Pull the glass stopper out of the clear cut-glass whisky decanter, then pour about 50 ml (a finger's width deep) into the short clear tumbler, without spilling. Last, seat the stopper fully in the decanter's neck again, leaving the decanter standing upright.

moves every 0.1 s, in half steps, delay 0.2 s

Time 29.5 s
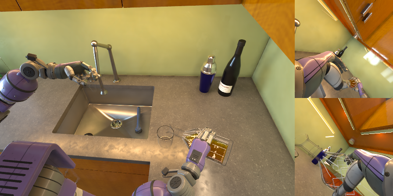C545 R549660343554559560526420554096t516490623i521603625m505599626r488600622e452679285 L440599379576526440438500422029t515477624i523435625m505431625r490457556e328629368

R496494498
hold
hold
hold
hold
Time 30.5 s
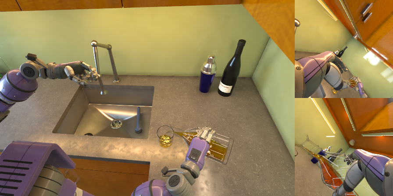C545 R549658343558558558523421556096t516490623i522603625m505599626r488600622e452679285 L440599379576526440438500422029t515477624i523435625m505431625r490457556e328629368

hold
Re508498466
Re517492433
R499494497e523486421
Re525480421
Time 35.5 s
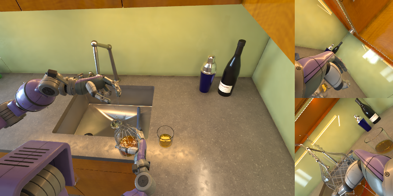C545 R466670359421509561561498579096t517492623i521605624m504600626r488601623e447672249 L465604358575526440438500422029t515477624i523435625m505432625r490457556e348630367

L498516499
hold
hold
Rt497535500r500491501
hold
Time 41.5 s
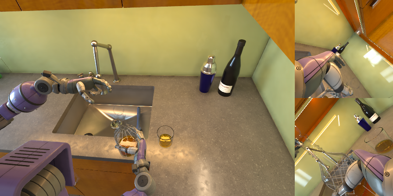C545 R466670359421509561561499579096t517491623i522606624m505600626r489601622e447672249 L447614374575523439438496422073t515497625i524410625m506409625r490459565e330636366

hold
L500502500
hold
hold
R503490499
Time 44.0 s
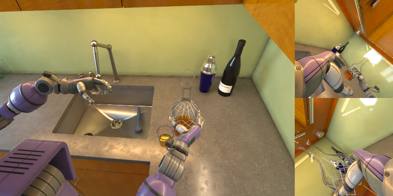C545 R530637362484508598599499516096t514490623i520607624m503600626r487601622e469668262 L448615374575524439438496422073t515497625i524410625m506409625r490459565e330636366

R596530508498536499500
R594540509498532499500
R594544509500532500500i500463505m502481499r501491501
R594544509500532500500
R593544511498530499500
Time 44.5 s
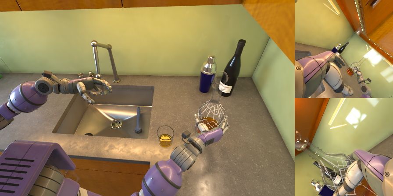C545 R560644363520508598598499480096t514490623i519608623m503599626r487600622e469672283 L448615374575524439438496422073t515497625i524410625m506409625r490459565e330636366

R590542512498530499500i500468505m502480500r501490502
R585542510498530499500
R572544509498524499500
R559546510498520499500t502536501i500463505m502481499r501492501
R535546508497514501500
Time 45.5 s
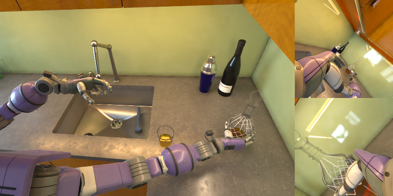C545 R596669365555508583583499445096t514490623i520604625m503600626r487600622e481655313 L448615374575523439438496422073t515497625i524410625m506409625r490459565e330636366

R498506504498500504500
hold
hold
R498506504t499528502i499477504m501485500r500493501
Rt499509502i500492502m500495500r500498500
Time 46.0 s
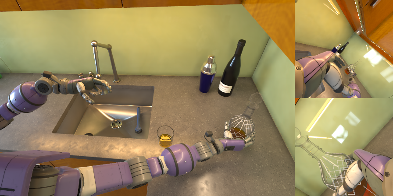C545 R596670365556508583583498444096t517490623i521604625m504600626r488600622e481655313 L447615374575523439438496422073t515497625i524410625m506409625r490459565e330636366

Rt500499500i500500501m500501500r500501500
R498504504t500499500i500500501m500501500r500501500
R501502503t499499500i499500500m500501500r500501501
R498500504t499500500i499498500m500502500r500502500
R498500506t499498500i499500500m500505499r500506498
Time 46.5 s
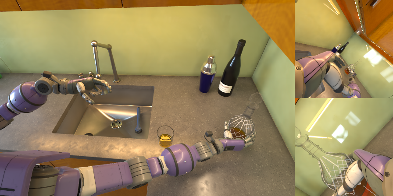C545 R596670365555508583583499445096t517487622i521609623m504602626r488602622e481655313 L447615374575523439438496422073t515497625i524410625m506409625r490459565e330636366

R498500506t499495497i500508495m500511495r500511495
R493498495t499490494i501513491m500514492r500511494
R489498485t499491493i501513490r500510494
R483496473t498495496i501505495
R476496464t498501499i500498500
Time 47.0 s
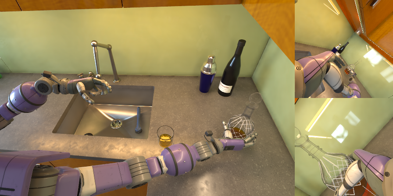C545 R595670365555509583583499445096t515477618i521616620m504613621r488613618e480656313 L447615374575523439438496422073t515497625i524410625m506409625r490459565e330636366

R469492450t501503501i500496503
R463488443
R460480440i500499501
R461472438
R466468447e471528451
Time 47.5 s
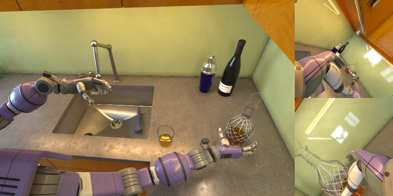C545 R589668356555509583583499444096t514475615i521619616m504618618r488619614e471667306 L447615374575523439438496422073t515497625i524410625m506409625r490459565e330636366

R472470458
R480476470
R486482477
R493492486
hold
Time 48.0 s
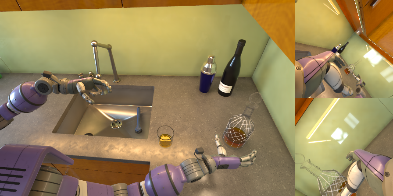C545 R580661341555509583583499444096t515476616i521618617m504618618r488619614e463674295 L447615374575523439438496422073t515497625i524410625m506409625r490459565e330636366

hold
hold
hold
hold
hold
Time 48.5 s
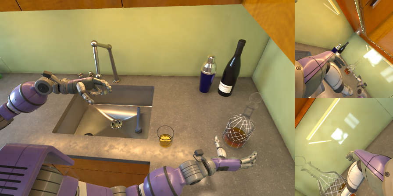C545 R579660340555509583583499445096t515476616i521618617m504618618r488619614e462675294 L447615374575523439438496422073t515497625i524410625m506409625r490459565e330636366

hold
hold
hold
hold
hold
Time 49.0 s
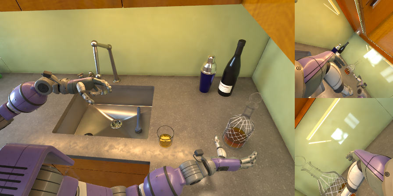C545 R579660340555509583583499445096t515476616i521618617m504618618r488619614e462675294 L447615374575523439438496422073t515497625i524410625m506409625r490459565e330636366

hold
hold
hold
hold
hold
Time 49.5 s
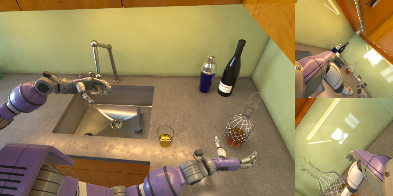C545 R579660340555509583583499445096t515476616i521618617m504618618r488619614e462675294 L447615374575523439438496422073t515497625i524410625m506409625r490459565e330636366

hold
hold
hold
hold
hold
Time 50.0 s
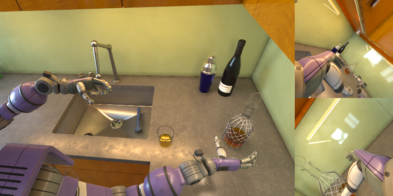C545 R579660340555509583583499445096t515476616i521618617m504618618r488619614e462675294 L447615374575523439438496422073t515497625i524410625m506409625r490459565e330636366

done
